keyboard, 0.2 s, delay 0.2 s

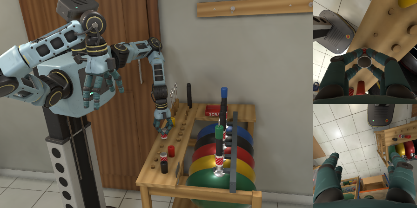R -188 354 889, 0 100 0, 46 0 89, 112, tips 19 -66 131, 19 66 131, -19 66 131, -19 -66 131. L -27 794 1442, 0 100 0, 96 0 28, 5, tips 19 10 130, 19 -11 130, -19 -11 130, -19 9 130. Base. Camera 847, -3 40 91, 100 8 0

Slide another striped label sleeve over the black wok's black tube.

L> d35 r28 s4 q3 x5
